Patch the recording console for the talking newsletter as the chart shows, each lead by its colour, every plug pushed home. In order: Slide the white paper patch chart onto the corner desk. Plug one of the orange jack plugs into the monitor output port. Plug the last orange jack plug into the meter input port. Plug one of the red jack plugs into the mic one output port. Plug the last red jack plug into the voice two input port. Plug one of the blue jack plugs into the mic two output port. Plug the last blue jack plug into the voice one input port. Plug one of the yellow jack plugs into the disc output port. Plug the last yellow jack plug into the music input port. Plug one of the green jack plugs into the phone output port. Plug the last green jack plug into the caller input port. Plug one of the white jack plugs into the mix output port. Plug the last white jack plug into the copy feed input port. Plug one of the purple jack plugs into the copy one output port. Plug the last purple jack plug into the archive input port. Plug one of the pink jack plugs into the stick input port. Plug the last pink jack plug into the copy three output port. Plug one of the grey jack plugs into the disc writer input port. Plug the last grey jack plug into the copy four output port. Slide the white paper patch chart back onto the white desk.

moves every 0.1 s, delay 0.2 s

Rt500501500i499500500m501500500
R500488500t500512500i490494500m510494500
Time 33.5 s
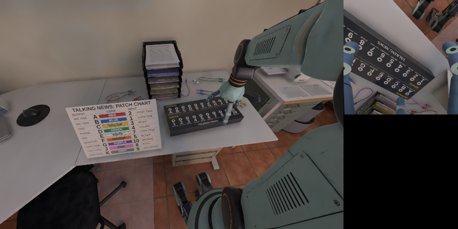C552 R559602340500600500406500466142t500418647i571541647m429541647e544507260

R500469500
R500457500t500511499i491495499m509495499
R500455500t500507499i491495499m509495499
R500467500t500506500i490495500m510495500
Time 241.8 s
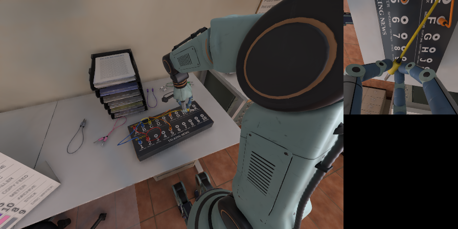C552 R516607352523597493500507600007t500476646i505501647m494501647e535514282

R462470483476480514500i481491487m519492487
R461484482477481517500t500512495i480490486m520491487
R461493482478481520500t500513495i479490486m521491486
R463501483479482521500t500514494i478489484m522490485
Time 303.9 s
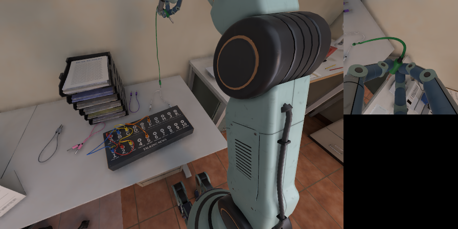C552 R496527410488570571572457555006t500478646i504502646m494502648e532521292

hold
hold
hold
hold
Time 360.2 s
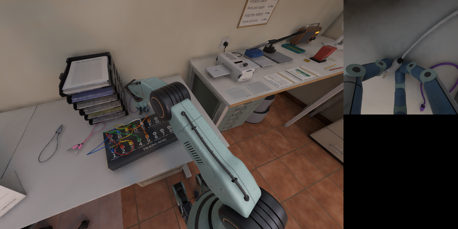C552 R448662391502597525407492536010t500475647i506503648m493502648e498565315

Rt500518493i476488482m524488482
R500503501
R500490501i477489483
R499473501
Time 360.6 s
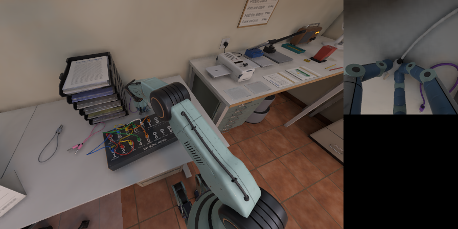C552 R448662391501597524407492536006t500477645i505501646m495500646e498565315

R500453500t500512495i480490486m520491486
R500442499t500510496i483492489m517493489
R500437499i482491488m518492488
R501438499498501500500t500512495i480490486m520491486
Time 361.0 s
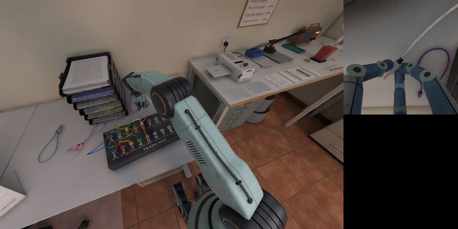C552 R448644391500597525407491536006t500477646i505502647m495501647e501556312

R505441493490503499500t500514494i478489484m522490484
R512449484481506499500t500515493i477488483m523489483
R520462472474507501500
R528472461469508503500
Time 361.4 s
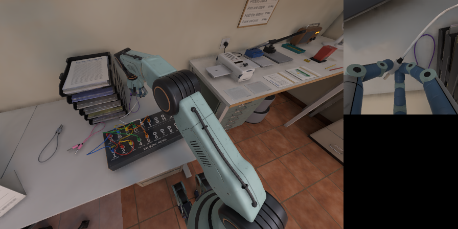C552 R450619387502599511409497541006t500477646i505501647m495501646e503553311

R532481457468509506500
R531487459469509510500
R531491459470509514500
R531494459472510516500
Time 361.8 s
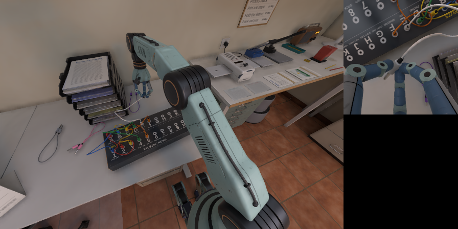C552 R463609368491594468414509551006t500478645i505501647m495501646e513548314

R532497457475511519500
R532503457477512522500
R530517459480513524500
R525533466484513524500
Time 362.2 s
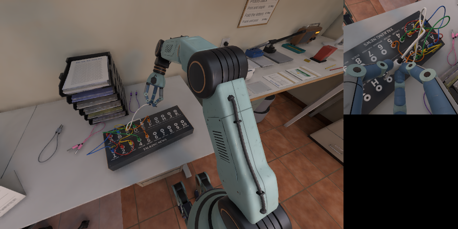C552 R475607349459570441421506561006t500478645i505501647m495500646e528534309

R515549481489511519500
R506557494494508512500
R502551499497504505500t500512495i480490486m520491486
R501538499t500514494i478489484m522490484
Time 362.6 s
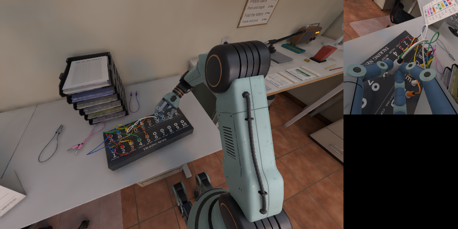C552 R481626340433544440432496573006t500478645i505501647m495500646e535539314

R500522499t500515493i477488483m523489483
hold
Rt500510496i483492489m517493489
hold
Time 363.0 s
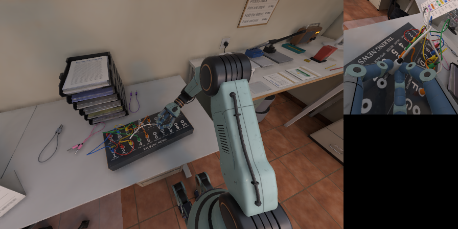C552 R481636339432542440433496574006t500478645i505501647m495500646e534545319

hold
hold
R501501501
R502503502t500511496i481491488m518492488
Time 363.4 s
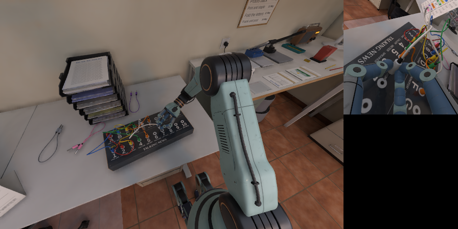C552 R481636340432543440433496574007t500477646i505502647m495501647e534545319

R503505504501500501500t500512495i481491487m519492487
R503505503
R501504501i481490487m519491487
R500505500
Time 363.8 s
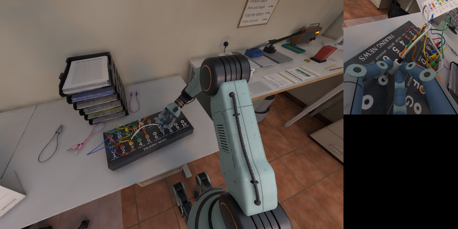C552 R483638341432543441433495574006t500477646i505502647m495501647e535546320

R500507500
R502505502
R503502503
R504501503
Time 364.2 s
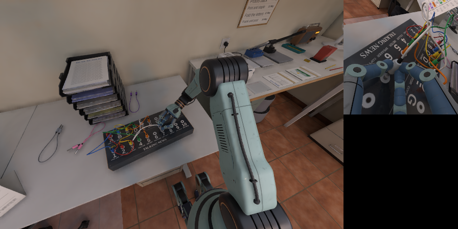C552 R483640341432543441433495574006t500477646i505501647m495500647e535548321

R504501503
R503502503
R501504501
R500506500
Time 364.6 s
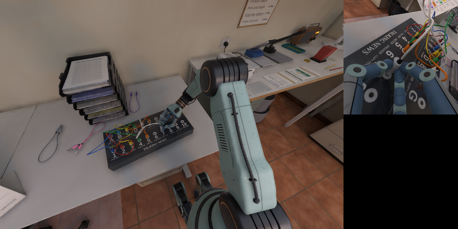C552 R484641342432543441433495574006t500477646i505501647m495500646e535549322

R500507500t500513495i479490486m520491487
R500506501t500515493i477489483m522490484
Rt500516492i475488481m524489482
R500501500t500517492i474487480m525488481
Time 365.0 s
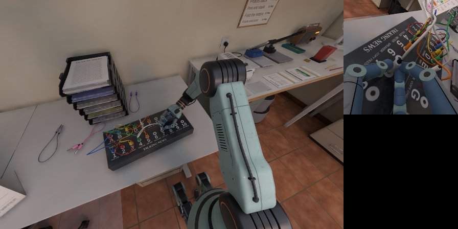C552 R484643342432542441433495574006t500478646i506501647m496500647e535550323

hold
hold
hold
Rt500515493i476488482m522489483
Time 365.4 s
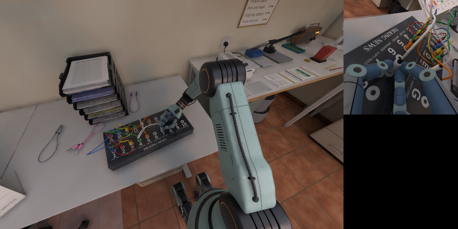C552 R484643342432542441433495574006t500478645i506501647m496500647e535550323

Rt500507497i488494493m511495493
Rt500499500i501500500m499500500
Rt500497500i502501500m498501500
Rt500496500i504502500m496502500
Rt500494500i510507499m490507499
Rt500494501i513509499m489509500
Rt500498501i510507499
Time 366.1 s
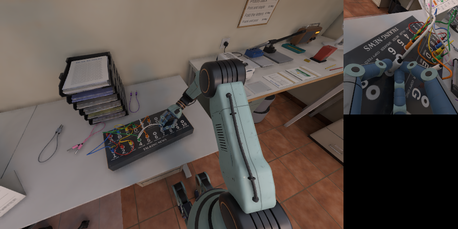C552 R484643342432543441433495574012t500474645i509503647m493501647e535550323

Rt500504501i504503500
Rt500507500
Rt500508500m497502500
Ri499500500m496502500
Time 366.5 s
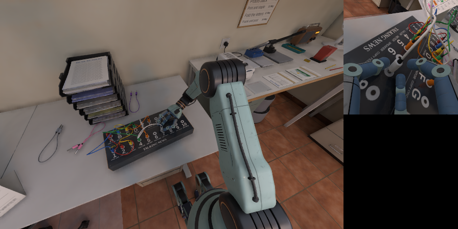C552 R484643342432543441433495574028t500473647i519510646m485509646e535550323

hold
R499500500503500496500t500503500m495502501
R498499499508500490500t500504500
R497498497513500485500t500504499m495502502
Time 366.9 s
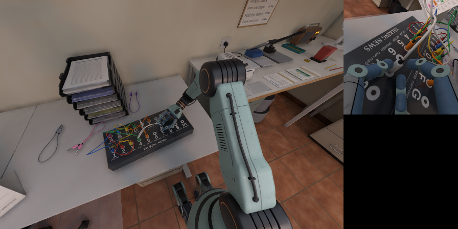C552 R485643342432543441433495574025t500477647i518510647m485510645e535549322

R496497496516500482500t500504499m497501501
R497497496518500479500m501499500
R497498495519500477500t500504499
R498497494520499476500
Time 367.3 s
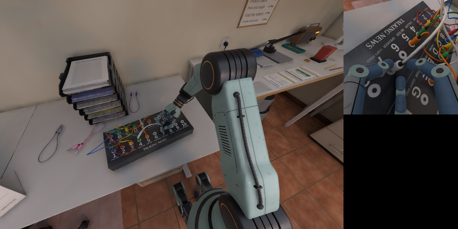C552 R484643341445569452432496573028t500479647i518510647m480512647e532535310

R498495493521499476500t500503499m502499500
R499493494520500477500
R499492495519500478500t500499500
R499493496516500482500t500498500
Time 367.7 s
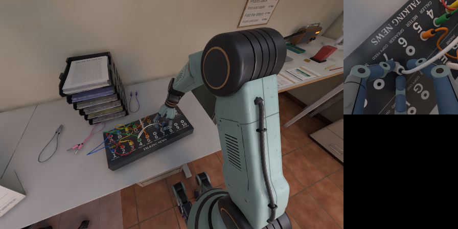C552 R484642340474594476430499572024t500482646i518510646m482510647e528523295

R500494496514500485500t500497500
R500496497509500490500
R500498499504500495500
hold
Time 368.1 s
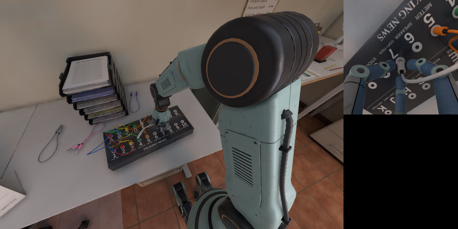C552 R485639339498600499430500572025t500480646i518510646m483510647e526519287

hold
R498497499499500501500t500501500i498499500m502499500
R497495498t500504500i496498500m505497500
R498496499i496498500
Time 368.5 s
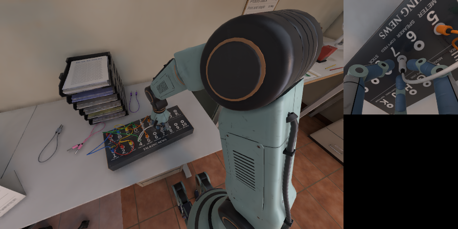C552 R485639338501600500430500572025t500479646i518510646m483510647e526519287

Rt500504500i496498500m505497500
Rt500504500i496498500m505497500
Rt500504500i496497500m505497500
R501501501t500504500i496497500m501500499
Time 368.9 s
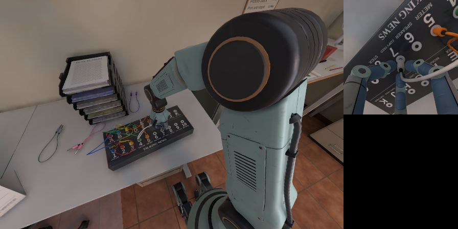C552 R484637338500600500430500572015t500484646i514508647m487507647e526519286

R501502502t500504500i495497500
R501506501t500504500i495498500
R500510500t500504500i499500499
R500512500t500502499i495497498m504498499
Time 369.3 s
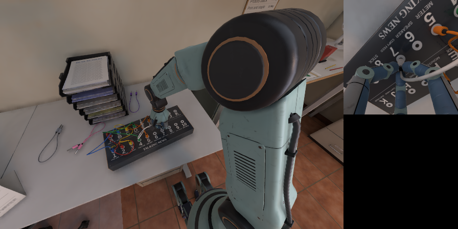C552 R484638339500600500430500572007t500488646i509505647m489506646e526519287

R500515500t500505498i492495496m508496497
R500514500t500504497
R500511500
hold
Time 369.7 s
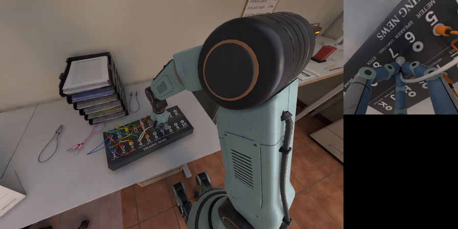C552 R484641339500600500430500572005t500489646i508504646m490505646e524520288

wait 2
R501508499t500505498
R501507499t500502499i496499498m503499499
R501506499t500496500i503503499m498502500
R501502499t500492501i508506500m494505501
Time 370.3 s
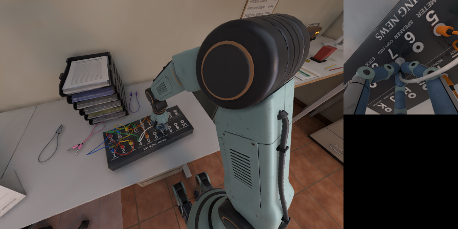C552 R484642339500600500430500572005t500489646i508504646m490505646e524520289

R501489499t500492501i509506501m493505501
R500472500i508505502m493505502
R500455500i503502501m497502501
R500445500m499500500
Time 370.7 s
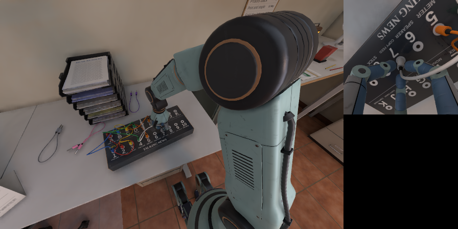C552 R484636339500600500430500572022t500481647i516510646m484510646e527518285

R500439500500501500500
R500440503500504500500
R501457520502513500500
R502476538504523501500
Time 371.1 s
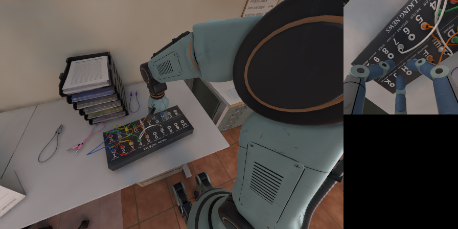C552 R484610339499600500432499573024t500480647i517510647m483510646e533512276

R503498549504530502500
R503514549505531503500
R503521548506532503500
R503523545506531504500
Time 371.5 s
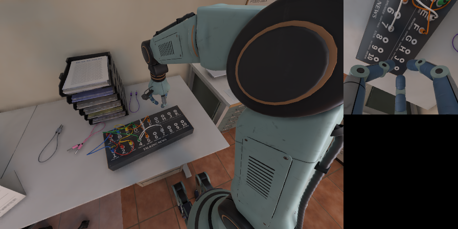C552 R485607358498600507467493594024t500480647i517510647m483510646e531516284

R502524542506531505500
R503525541506531505500
R503526541506531505500
R503527541506531506500
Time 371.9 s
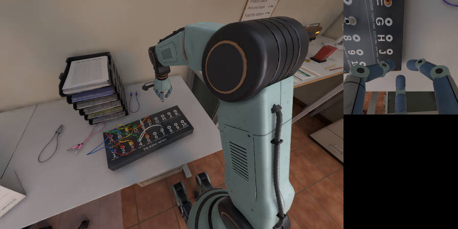C552 R487617377497599515514485598024t500480647i517510647m483510646e527524295

R502530541507531507500
R502534541507531507500
R502541540506530507500
R502545534505526507500
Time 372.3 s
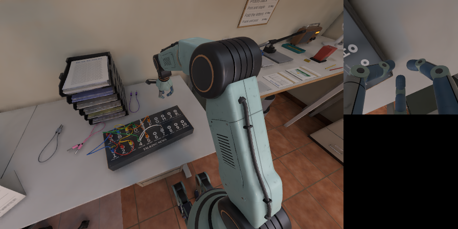C552 R488630396497597525559482579024t500480647i517510647m483510646e524535307

R501542521504518505500
R499535508503509503500
R490521499503502502500
R478508496502498501500
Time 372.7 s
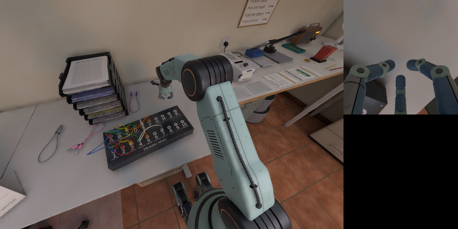C552 R488647405498595530579484559024t500480647i517510647m483510646e521546316

R465501495502495501500
R455501495502493501500
R450500498502492502500
R450500503502493502500
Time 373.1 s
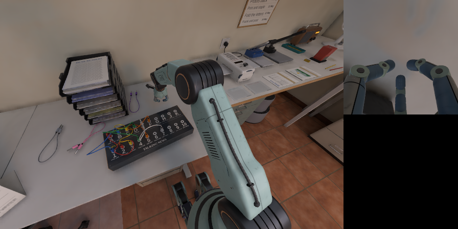C552 R474649404494594532576483563024t500480647i517510647m483510646e515549316

R451500509502494502500
R453501514502495502500
R454501519502496503500
R457501520502496503500
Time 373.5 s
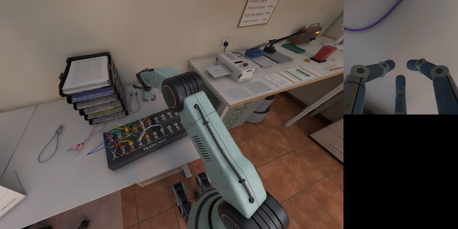C552 R453649407489593534570483569024t500480647i517510647m483510646e506561318

R474501513
R491500505
hold
hold
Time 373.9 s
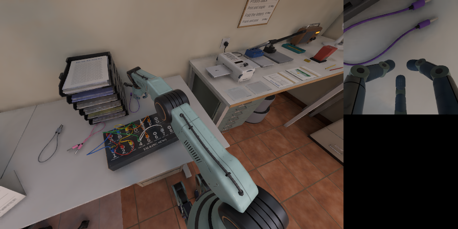C552 R441649412486593535568484571024t500480647i517510647m483510646e500577321

Rt500489500i492495500m509495500
Rt500478501i491494500m509495501
Rt500472503i491494499m509495500
Rt500470501
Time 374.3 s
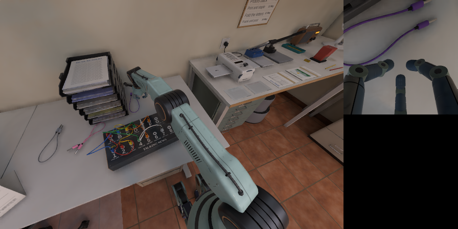C552 R441649413485593535568484571023t500471647i513507647m488507647e500577321

Rt500474498
hold
Rt500491498i499500500
hold
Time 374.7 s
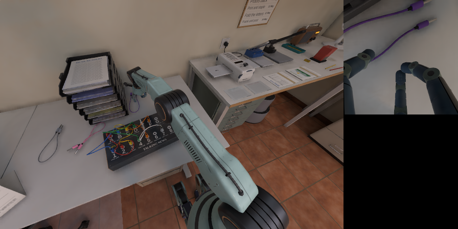C552 R441649413485593535568484571037t500438647i508504646m492504647e500577321

hold
R499510499
R499519498
R499521498
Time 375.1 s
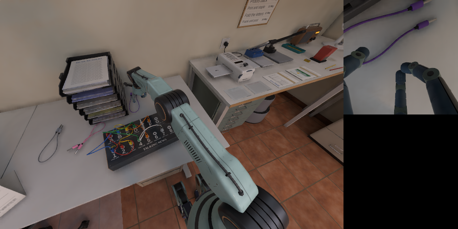C552 R441651412485593535568484571039t500435646i507504647m492504647e500578321

R500518499
R500514500
R500509500
R500505500
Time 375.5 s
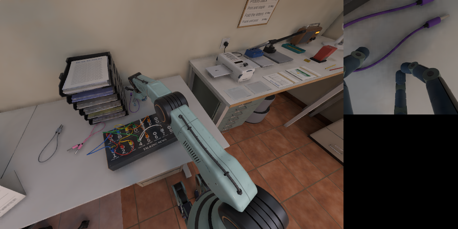C552 R440659412485593535568484571039t500435646i507504647m492504647e499581321

R501504499
R509502496500501500500
R518501491500501499500t500498500
R523501489499501498500t500495501
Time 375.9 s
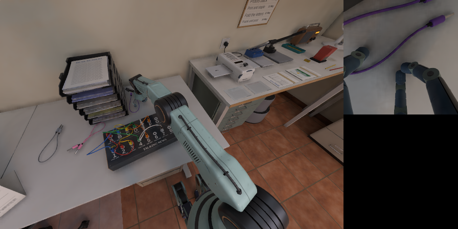C552 R442660411485593535569484571040t500434646i507504647m492504647e500578321

R524501488499502498500t500494501
R524501489499502498500t500495501
R524502490499502498500t500497501
R524502492499502498500t500501501
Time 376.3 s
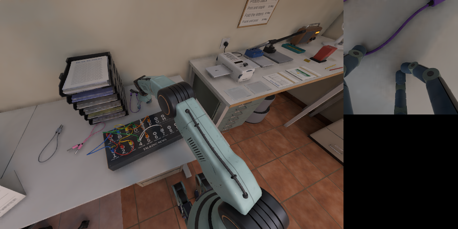C552 R452660406487593534570484569044t500427647i507504647m492504647e505565319

R525502493499502498500t500507500
R525502495499502498500t500513499
R525501496499503498500t500514498
R525501497499503498500t500514497
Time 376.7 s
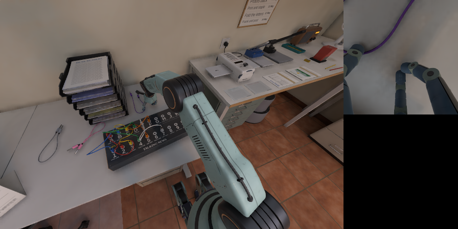C552 R462660403489594533573485567042t500430647i507504647m492504647e509558318

R525500499500503498500t500505499
R525500501500503498500t500498501
R524500503499504498500t500493502
R525500504499504499500
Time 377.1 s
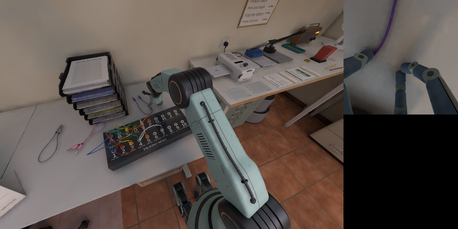C552 R474660403493594533575483563035t500441645i507504647m492504647e514554318

R525500504499504499500t500494501
R525501504499504498500t500499501
R525502504499504498500t500501501
R525502504499504499500
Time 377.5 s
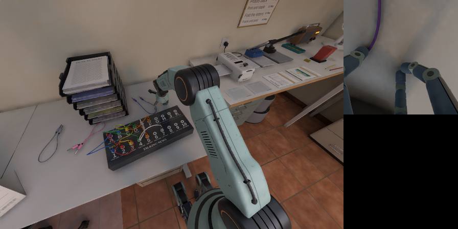C552 R484660404496595532579484559042t500431646i507504647m492504647e518552319

R525502505499504498500
R524502506499504498500
R525502506499504498500
R525502505499504498500
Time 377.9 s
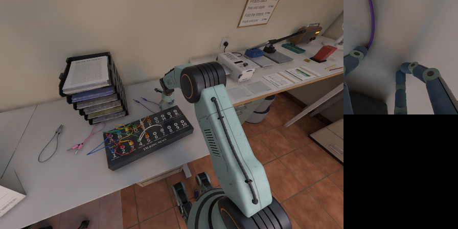C552 R495660406499595530583484554042t500431646i507504647m492504647e522551320

R523502504499504498500
R515502503
hold
hold
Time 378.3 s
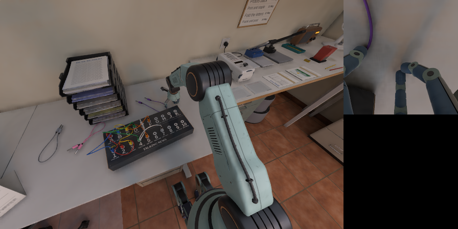C552 R504660408501596528585484550042t500431646i507504647m492504647e526551321

hold
hold
R510502503500501499500
R521502505500503498500
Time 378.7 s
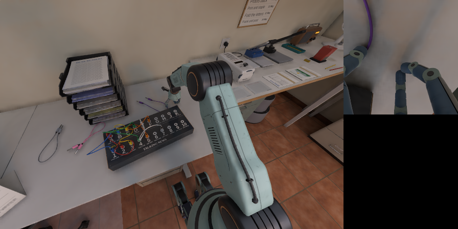C552 R504660408501596528585484550042t500431646i507504647m492504647e526551321

R525502505499504498500
R525502505499504498500
R524502505499504498500
R525502506499505498500
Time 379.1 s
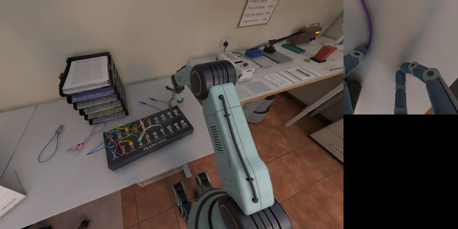C552 R514660410503596527588484546042t500431646i507504647m492504647e530551322

R525502506500504498500t500503500
R525502505499504498500
R524502505499504498500
R522500505499504499500
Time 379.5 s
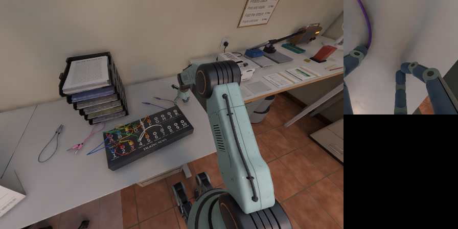C552 R525660412506597525590484540041t500432646i507504647m492504647e534552324

R514495503
R505487502
R500476501
R500469500
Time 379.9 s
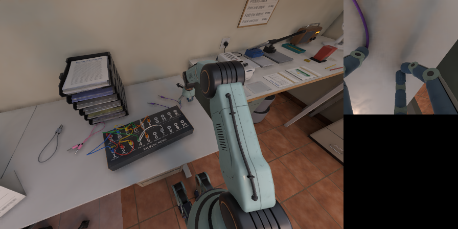C552 R531657413508597523591484537040t500434646i507504647m492504647e536551324

R500467500
R500470500
R499482500
R500494500
